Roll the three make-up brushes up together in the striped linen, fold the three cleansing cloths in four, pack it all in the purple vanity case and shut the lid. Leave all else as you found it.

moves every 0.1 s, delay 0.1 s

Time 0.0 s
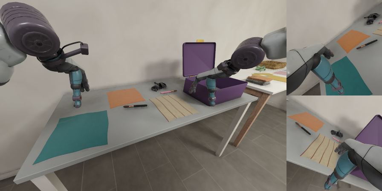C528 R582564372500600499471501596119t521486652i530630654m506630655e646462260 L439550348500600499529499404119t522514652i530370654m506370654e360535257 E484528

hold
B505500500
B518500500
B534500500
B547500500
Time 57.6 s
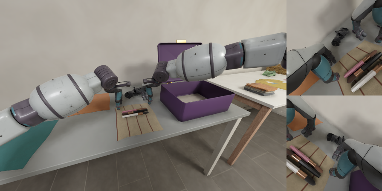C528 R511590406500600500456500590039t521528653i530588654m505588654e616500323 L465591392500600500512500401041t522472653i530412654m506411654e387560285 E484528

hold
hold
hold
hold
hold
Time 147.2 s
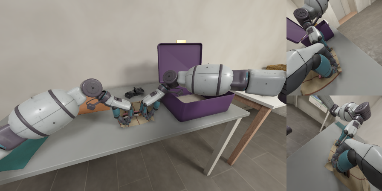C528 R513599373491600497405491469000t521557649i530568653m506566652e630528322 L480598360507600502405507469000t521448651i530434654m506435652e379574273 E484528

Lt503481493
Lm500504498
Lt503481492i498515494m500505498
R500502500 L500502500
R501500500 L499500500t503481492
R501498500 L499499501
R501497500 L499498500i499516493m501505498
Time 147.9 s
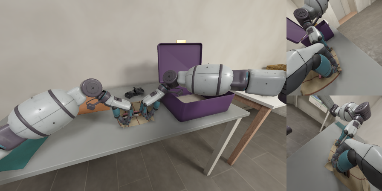C528 R513598372491600497405491469000t521557649i530568653m506566652e630528322 L480598360507600502405507469000t521447651i530434654m506436653e379574273 E484528

R501497498 L500497498
R502498496 L501498496
R502499495 L502499495t504480492
R502500493i499487495 L502500494
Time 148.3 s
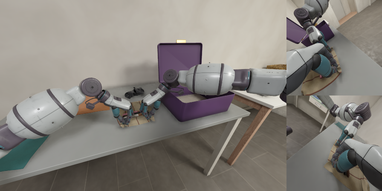C528 R514597372492600497405491469000t521557649i531568653m506566652e631527321 L480597359507600502405507469000t521447651i530434654m506436653e378574272 E484528

R502500493t500490504i499503502m500504503 L502500493
R502500495t500494504i499500502m500500503
Ri499498501 Lm500506497
Rt500501501i500495500m500496500
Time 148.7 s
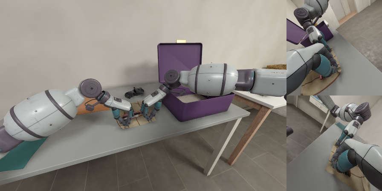C528 R515597369492600497405491469000t521552652i530570655m506568654e633527320 L481597357507600502405507469000t521447651i530434654m506436653e377574272 E484528

Rt500504500i500494500m500495500
R500500500t500505500i500494500m500495500
Rt501504499i500494499m500499500 Lt504481492
Rt502514495i500489496m500496498
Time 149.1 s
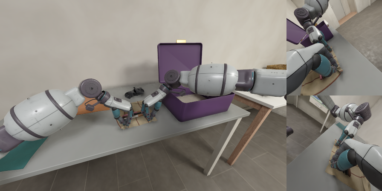C528 R515597369492600497405491469000t521551654i530566656m506563655e633527320 L481597357507600502405507469000t520446651i530434654m506439652e378574271 E484528

Rt503525491i499483493m501493496
Rt504529488i499480491m501491495
Rm501492496
hold
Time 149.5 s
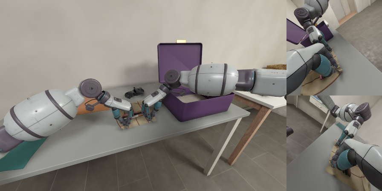C528 R515597369492600497405491469000t519553653i528565655m506562654e633527320 L481597357507600502405507469000t520446651i530434654m506439652e378574271 E484528

hold
Ri504480492
hold
hold
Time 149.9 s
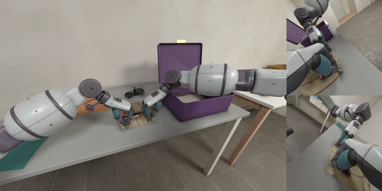C528 R515597369492600497405491469000t520554653i531564655m506561654e633527320 L481597357507600502405507469000t520446651i530434654m506439652e378574271 E484528

hold
Ri494484493
hold
Rt504524490i495485493m501493496
R499497500t503512495i497493496m500501499
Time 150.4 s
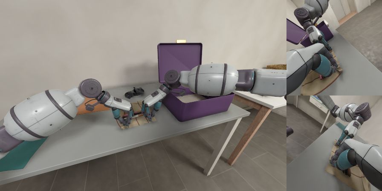C528 R515597369492600497405491469000t520556653i532562655m506562654e633527320 L481597357507600502405507469000t520446651i530434654m506439652e378574271 E484528

R498494501t502490500i498512500m499520503
R497494502t502476501i499527502m500522501
R497496502i499523500
R495498503t500478501i499516500m500513499
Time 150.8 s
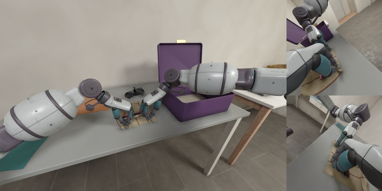C528 R514595369491600497405491469008t521548653i531574655m506578656e633526320 L481597357507600502405507469000t520446651i530434654m506439652e377574272 E484528

R494499504i499506499
hold
R498500501
hold
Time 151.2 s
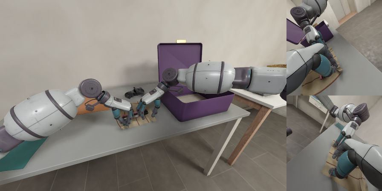C528 R512595371492600497405491469043t521527654i530590655m506590655e631526321 L481597357507600502405507469000t520446651i530434654m506439652e378574271 E484528

R500500500
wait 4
R500502500
R500503500
R500504501
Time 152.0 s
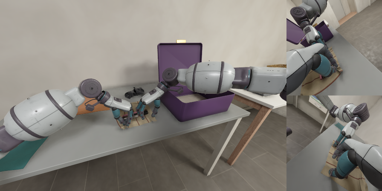C528 R512595371492600497405491469044t521526654i530590655m506590655e631526321 L481597357507600502405507469000t520446651i530434654m506439652e378574271 E484528

R500503501
R500502500
hold
hold
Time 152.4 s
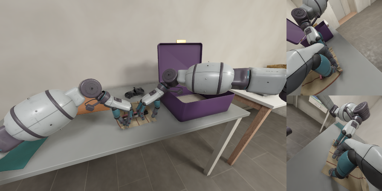C528 R512596371492600497405491469044t521526654i530590655m506590655e630526322 L481597357507600502405507469000t520446651i530434654m506439652e378574271 E484528

hold
R500501500
R500503500
R500504500
R500503500
R500504500
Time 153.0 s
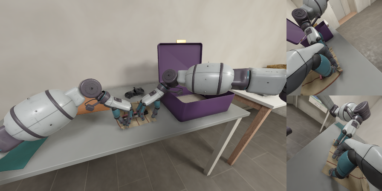C528 R512597371492600497405491469044t521526653i530590655m506590655e630527322 L481597357507600502405507469000t520446651i530434654m506439652e377574272 E484528

Rt501499500
hold
R500503500
Rt501499500
hold
Rt501501500i500498500m500499500
Rt501505499i500495499m500497499
Rt501511498i500491498m500495498
R499503500t502520496i499487497m500493498
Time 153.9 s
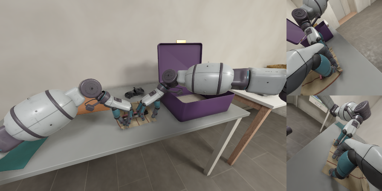C528 R512597371492600497405492469042t521527653i530588655m506589655e630527322 L481597357507600502405507469000t520446651i530434654m506439652e377574272 E484528

Rt502521495i499487497m500493498
R500502500t501514497m500495499
R500501500t498487504i500508503m500502502
R500502500t498483505m500503502
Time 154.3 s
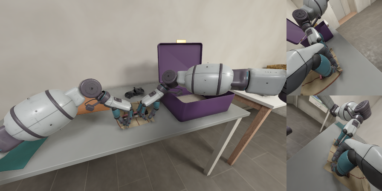C528 R512598371492600497405491469008t523549648i529573651m506581652e630527322 L481597357507600502405507469000t520446651i530434654m506439652e378574271 E484528

R499503500t499487504i501507503m500501502
Rt499490502i501501500
Rt499495502i500497500m500497500
R502505501500500500500t500498501i500497499m500499499
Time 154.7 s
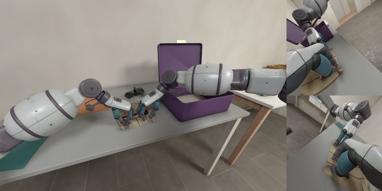C528 R512598371492600497405491469023t522540652i530583655m506583655e630527322 L481597357507600502405507469000t520446651i530434654m506439652e378574272 E484528

Rt500504500i500493499m500498499
Rt501512497i500489497m500496498
R500504500t502519494i499485495m500493498
R499503500
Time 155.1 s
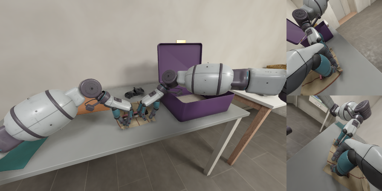C528 R512598371492600497405492469013t522544651i530575653m506580653e630527322 L481597357507600502405507469000t520446651i530434654m506439652e377574272 E484528

Rt500506498i500496499
R500500500t500505499i500495499m500497500
R500501500t500504499i500495499
R500503500t500502500i500496500
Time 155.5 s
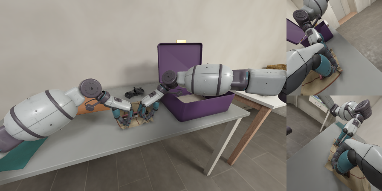C528 R512599371492600497405491469000t523554648i529569652m506574652e630527322 L481597357507600502405507469000t520446651i530434654m506439652e378574271 E484528

R500504500t500499501i500498500m500500501
R500505500t500496502i500500501m500501501
Rt500495502i500501501m500502501
R501504500t500493503i500502501
Rm500501501
Rt499491503i500503501
Rt499491503m500499501
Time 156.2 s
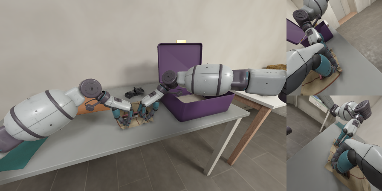C528 R512598371491600497405491469000t522553650i529571654m506575654e630527322 L481597357507600502405507469000t520446651i530434654m506439652e378574272 E484528

Rt499493502m500501500
R501504501t500500501i500497499m500498499
Rt501506498i500492497m500496498
Rt502513496i500488496m501494498
Rt502514494i500488495m501494498
Ri500488496
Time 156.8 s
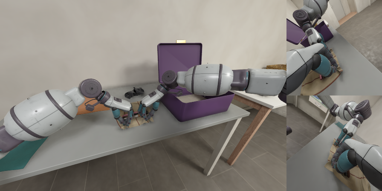C528 R512598371492600497405491469000t522555650i530568653m506571652e630527322 L481597357507600502405507469000t520446651i530434654m506439652e377574272 E484528

Rt502513494m500497499
hold
Rt502514494i499488495
R500504499i499487495
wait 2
R500501500m500498500
R500502499
R500501499
R501500498t503515494
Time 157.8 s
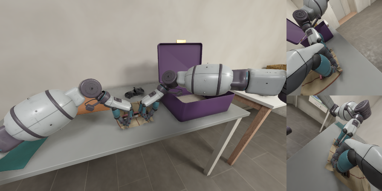C528 R512598371491600497405491469000t521556649i531567653m506566652e630527322 L481597357507600502405507469000t520446651i530434654m506439652e378574271 E484528

R501499499
hold
R500498500
R500498499i498486494m500498499
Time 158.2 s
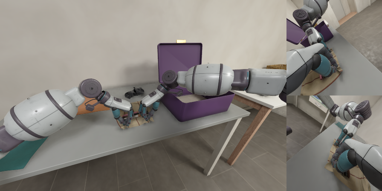C528 R512598370492600497405491469000t522556650i531568653m506566652e630527322 L481597357507600502405507469000t520446651i530434654m506439652e377574271 E484528

R500498499
hold
Rt500491504i501502501m500504503
Rt501495504i501498501m500500503
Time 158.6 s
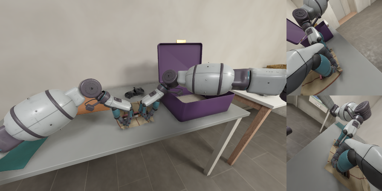C528 R512597370492600497405491469000t521556650i529568653m506566652e631527321 L481597357507600502405507469000t520446651i530434654m506439652e378574272 E484528

hold
Rt501502501i500496500m500496500
Rt500505500i500495500m500495500
Ri500494500m500495500
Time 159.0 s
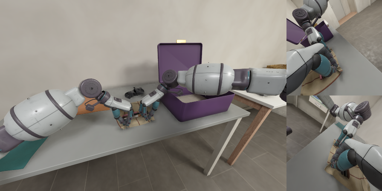C528 R512597370492600497405491469000t521551654i530567655m506566655e631527321 L481597357507600502405507469000t520446651i530434654m506439652e378574271 E484528

Rt500503499m500499500
Rt502515495i499489496m500495498
Rt503525490i499483493m500492496
Rt504531488i498481492m501491495
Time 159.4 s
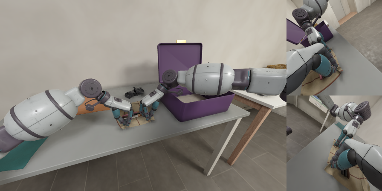C528 R512597370492600497405491469000t520551654i530563655m506563655e631527321 L481597357507600502405507469000t520446651i530434654m506439652e378574272 E484528

hold
Ri495487494m501493496
Ri493491496
Ri495489495
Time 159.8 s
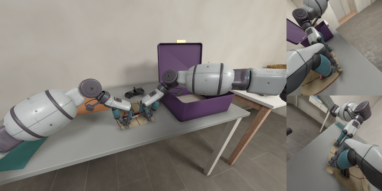C528 R512597370492600497405491469000t519555653i534557653m507562654e631527321 L481597357507600502405507469000t520446651i530434654m506439652e378574271 E484528

Ri500485493
hold
hold
Ri494490495
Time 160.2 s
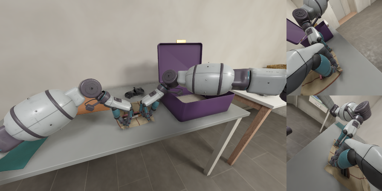C528 R512597370492600497405491469000t519558653i535557653m506564655e631527321 L481597357507600502405507469000t520446651i530434654m506439652e378574271 E484528

hold
Ri495489495
Ri498486493
hold
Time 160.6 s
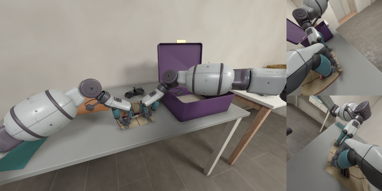C528 R512597370492600497405491469000t517559652i531559654m506565656e631527321 L481597357507600502405507469000t520446651i530434654m506439652e378574271 E484528

Ri497487494
Ri497487494m501488494
R500500499
R501499498t505522490i495488494
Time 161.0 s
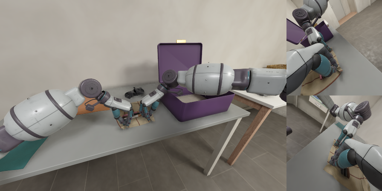C528 R512597370492600497405491469000t518560652i533558653m506565656e631527321 L481597357507600502405507469000t520446651i530434654m506439652e378574271 E484528

R502499496i497487494
R502499496
R502499496
R502499496t504494502i499504501m501499499
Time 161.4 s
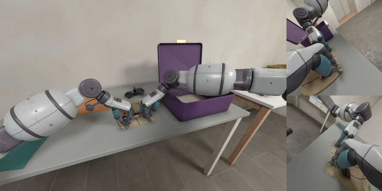C528 R513597369492600497405491469000t518560652i531559654m505566656e632527321 L481597357507600502405507469000t520446651i530434654m506439652e377574272 E484528

R502499496t504492502i498506501
R502499496t503492501i499506501m500499499
R501499497t506517494i498489496m501489495
Rt507524491i498485494m501486494
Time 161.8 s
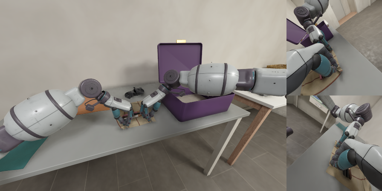C528 R514597367492600497405491469000t517558651i530560653m505566656e633526320 L481597357507600502405507469000t520446651i530434654m506439652e378574271 E484528

hold
hold
hold
Rt507492501i505506501m502498498
Ri505506502m502499499
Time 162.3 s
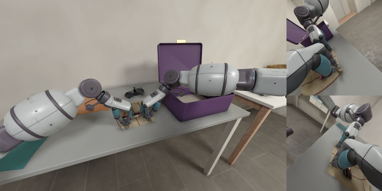C528 R513597367492600497405491469000t513559652i526559653m503567656e633526320 L481597357507600502405507469000t520446651i530434654m506439652e378574271 E484528

Rt506492501i504506502
Rt504494501i502505502
Rt504499501i501503501m500495499
R500499500t505507499i501499500m501494498
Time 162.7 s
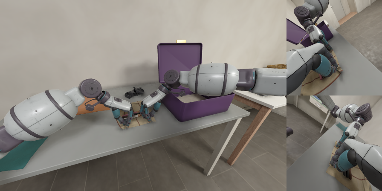C528 R513597367492600497405491469000t516556650i531559653m505567656e633526320 L481597357507600502405507469000t520446651i530434654m506439652e378574271 E484528

R500497500t505500502i500504502m500499499
R500494501t504484503i500515503m500511500
R500494502t503471503i500522502m500516500
R499496503t504474502i500526501m500517499
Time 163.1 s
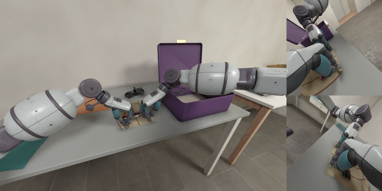C528 R513595367492600497405491469000t518551652i531566655m504572656e633526319 L481597357507600502405507469000t520446651i530434654m506439652e378574271 E484528

R498499503500500499500t502484500i499518501m501512499
R498500504501500498500i499509500
R497500505501500498500i499502499
R497500505501500498500
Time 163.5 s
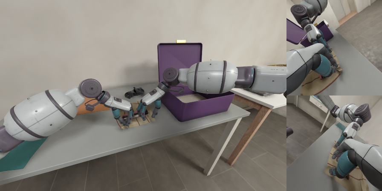C528 R513594369493600498405493469038t521529653i530588656m505587655e632525320 L481597357507600502405507469000t520446651i530434654m506439652e378574271 E484528

Rm501500499
R499501501500500499500
hold
R500500500
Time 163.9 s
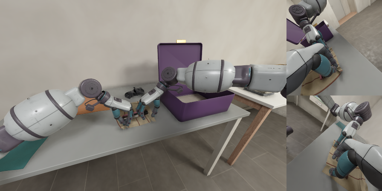C528 R512595370495600498405495469038t521528653i530587654m506587654e630524321 L481597357507600502405507469000t520446651i530434654m506439652e377574271 E484528

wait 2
R500502500
R501504500
R501505500
R501505499
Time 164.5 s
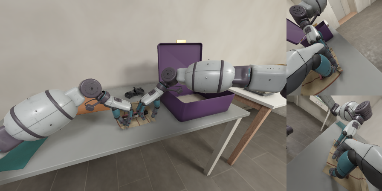C528 R512596370495600498405495469038t521528653i530587654m506587654e630524322 L481597357507600502405507469000t520446651i530434654m506439652e378574271 E484528

hold
hold
R500500500
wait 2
R500502500
R500503500
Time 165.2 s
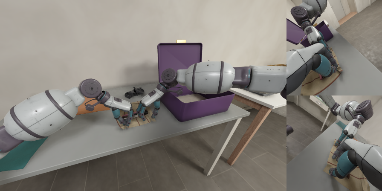C528 R513597369495600498405495469038t521528653i530587654m506587654e630525321 L481597357507600502405507469000t520446651i530434654m506439652e378574271 E484528

R500504500
R499503500
R499504500
Rt501501500
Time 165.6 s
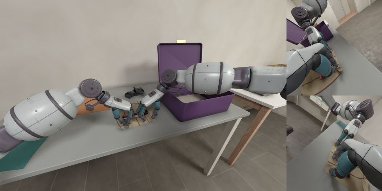C528 R512597370495600498405495469038t521528653i530587654m506587654e630525322 L481597357507600502405507469000t520446651i530434654m506439652e377574272 E484528

hold
Rt501502500i500499500m500499500
R500503500t500503500m499500500
R499503500t501508499i500496500m500498500
R498503499t501516497i500491498m500496499
R497503499t502519495i500489497m500494498
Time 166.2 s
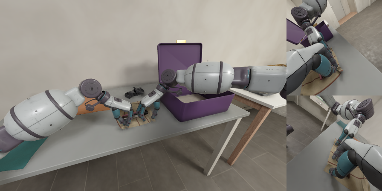C528 R512597370496600499405496469035t521530653i530585654m506586654e630525322 L481597357507600502405507469000t520446651i530434654m506439652e377574272 E484528

R497502499t502519495i499488497m500493498
Rt501515495i499490497m500493498
R498501499t501510497i500492498m500494499
R498502499t500507498i500494499m500495500
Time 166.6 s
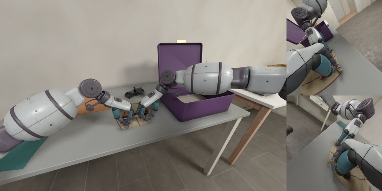C528 R511598369495600498405495469002t523552648i529571651m506578652e629525322 L481597357507600502405507469000t520446651i530434654m506439652e378574271 E484528

R498502499t500507498i500493499
R498502500t501509498i500492498m500496500
R498503500t501510497i500491497m500496499
R498504499i500491497m500496499
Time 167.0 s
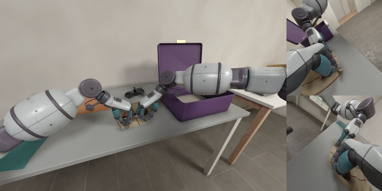C528 R510599369495600498405495469000t523552649i530571652m506573652e629525323 L481597357507600502405507469000t520446651i530434654m506439652e377574272 E484528

R497503499t501512496i500489497m500497500
hold
R498504499m500498500
R498504499t501514495i499488496m500497499
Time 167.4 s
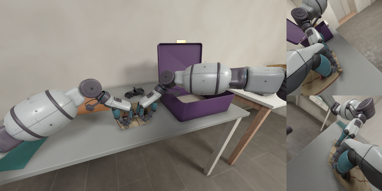C528 R509598369495600498405495469000t523553649i530570653m506569652e628525323 L481597357507600502405507469000t520446651i530434654m506439652e377574272 E484528

R498503499
hold
Rt502515495i499487496m501498500
R499504500t502515494
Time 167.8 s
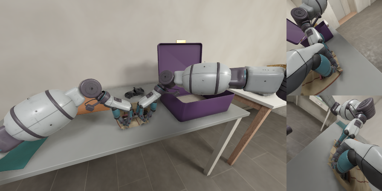C528 R509598368495600498405495469000t522552650i530570653m506568651e628525323 L481597357507600502405507469000t520446651i530434654m506439652e377574272 E484528

Rt502516494i500487495m500497500
Rt502517493i500486495m500497499
Rm500497499
hold
R500504500m500497499
R500503500t502518493
R501501500
R502500499i499486494 L500499500
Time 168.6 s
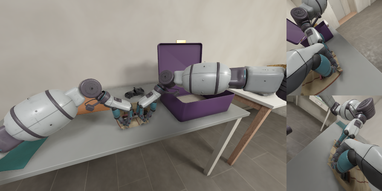C528 R509598368495600498405495469000t523552651i530569654m506566652e628525323 L481597357507600502405507469000t520446651i530434654m506439652e377574272 E484528

R503500498i499485494m500497499
R504499497t502518493 L500499499
R504499497 L501500498
R504499496t502519493 L501500497
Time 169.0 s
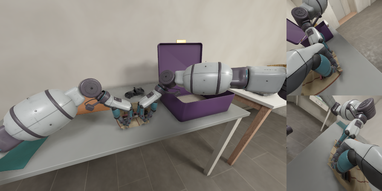C528 R510598368495600498405495469000t522552651i529570654m506566652e629525322 L481597357507600502405507469000t520446651i530434654m506439652e377574271 E484528

R503500494i500484494 L501500497
R503500493m501496498 L501500497
R503500494t502519492 L501500497
R503500495i500483493 L500500497
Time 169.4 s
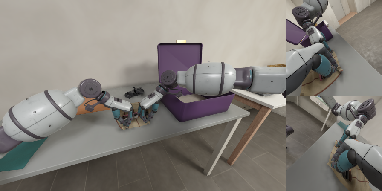C528 R511598365495600498405495469000t522553651i529570654m506566653e631524321 L481597355507600502405507469000t520446651i530434654m506439652e377574271 E484528

R502500496 L500500498
Rm500495498
R501500499
hold
